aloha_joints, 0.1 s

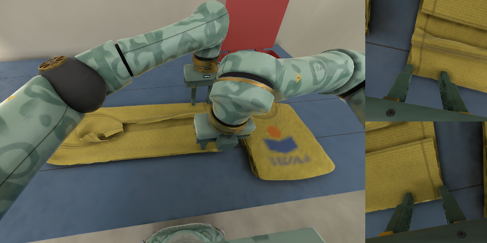R joints 105 34 -80 138 -134 123 61, 389 -108 26, 8 0 -100, 0 -100 0, 42. L joints 108 -12 -81 59 129 -122 -68, 551 -109 27, -8 0 -100, 0 100 0, 41. Torso joints 134. Base. Head -7 54. Camera 240 -9 353, 58 -7 -81, -12 -99 0
[1.878, -0.203, -1.408, 1.028, 2.255, -2.129, -1.181, 0.38, 1.840, 0.586, -1.395, 2.415, -2.336, 2.147, 1.072, 0.38, 0.134, 0.000, 0.000, 0.000, -0.120, 0.949]

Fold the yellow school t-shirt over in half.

[1.872, -0.201, -1.409, 1.031, 2.248, -2.125, -1.183, 0.38, 1.835, 0.586, -1.401, 2.417, -2.342, 2.143, 1.075, 0.38, 0.134, 0.000, 0.000, 0.000, -0.119, 0.946]
